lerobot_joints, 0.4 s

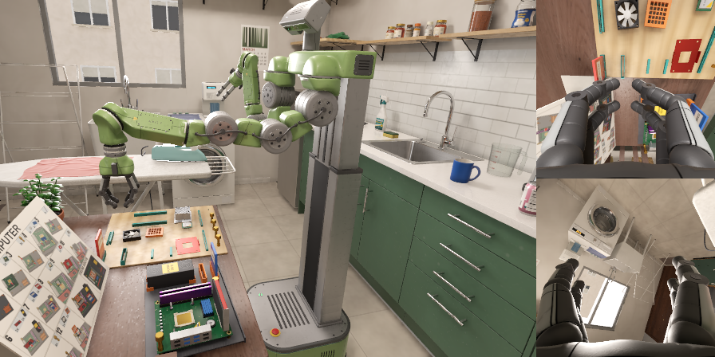R joints 72 -5 87 86 114 155 -6, 217 -633 1230, 24 -75 -62, 74 56 -38, 126, tips 18 -74 147, 18 74 147, -18 74 147, -18 -74 147. L joints -1 56 30 15 45 -127 47, 694 181 962, 1 0 -100, -100 0 -1, 16, tips 18 16 146, 18 -16 147, -18 -16 146, -18 16 146. Torso joints 666. Base. Camera 529 1170 1381, -28 -90 -34, -96 28 4
{"right_j1.pos": 72.3, "right_j2.pos": -5.1, "right_j3.pos": 86.6, "right_j4.pos": 85.8, "right_j5.pos": 114.0, "right_j6.pos": 155.1, "right_j7.pos": -5.6, "right_grip.pos": 100, "right_thumb_x.pos": 18.4, "right_thumb_y.pos": -73.9, "right_thumb_z.pos": 146.6, "right_index_x.pos": 18.4, "right_index_y.pos": 74.1, "right_index_z.pos": 147.0, "right_middle_x.pos": -18.4, "right_middle_y.pos": 73.7, "right_middle_z.pos": 146.7, "right_ring_x.pos": -18.4, "right_ring_y.pos": -73.7, "right_ring_z.pos": 146.7, "left_j1.pos": -1.5, "left_j2.pos": 56.3, "left_j3.pos": 30.3, "left_j4.pos": 15.2, "left_j5.pos": 44.9, "left_j6.pos": -126.8, "left_j7.pos": 46.6, "left_grip.pos": 13, "left_thumb_x.pos": 18.5, "left_thumb_y.pos": 15.8, "left_thumb_z.pos": 146.4, "left_index_x.pos": 18.4, "left_index_y.pos": -16.1, "left_index_z.pos": 146.6, "left_middle_x.pos": -18.4, "left_middle_y.pos": -15.7, "left_middle_z.pos": 146.2, "left_ring_x.pos": -18.4, "left_ring_y.pos": 16.3, "left_ring_z.pos": 146.4, "t1.pos": 666.2, "forward.pos": 0.0, "left.pos": 0.0, "turn_left.pos": 0.0}

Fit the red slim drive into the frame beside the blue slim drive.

{"right_j1.pos": 73.8, "right_j2.pos": -5.3, "right_j3.pos": 87.0, "right_j4.pos": 86.0, "right_j5.pos": 115.0, "right_j6.pos": 155.8, "right_j7.pos": -6.2, "right_grip.pos": 100, "right_thumb_x.pos": 18.4, "right_thumb_y.pos": -73.8, "right_thumb_z.pos": 146.7, "right_index_x.pos": 18.4, "right_index_y.pos": 74.0, "right_index_z.pos": 147.0, "right_middle_x.pos": -18.4, "right_middle_y.pos": 73.6, "right_middle_z.pos": 146.7, "right_ring_x.pos": -18.4, "right_ring_y.pos": -73.6, "right_ring_z.pos": 146.7, "left_j1.pos": -1.5, "left_j2.pos": 53.7, "left_j3.pos": 33.9, "left_j4.pos": 15.3, "left_j5.pos": 45.8, "left_j6.pos": -128.4, "left_j7.pos": 47.6, "left_grip.pos": 13, "left_thumb_x.pos": 18.5, "left_thumb_y.pos": 16.3, "left_thumb_z.pos": 146.6, "left_index_x.pos": 18.4, "left_index_y.pos": -16.3, "left_index_z.pos": 146.7, "left_middle_x.pos": -18.4, "left_middle_y.pos": -16.3, "left_middle_z.pos": 146.3, "left_ring_x.pos": -18.4, "left_ring_y.pos": 16.4, "left_ring_z.pos": 146.4, "t1.pos": 666.1, "forward.pos": 66.8, "left.pos": 1.8, "turn_left.pos": 0.0}
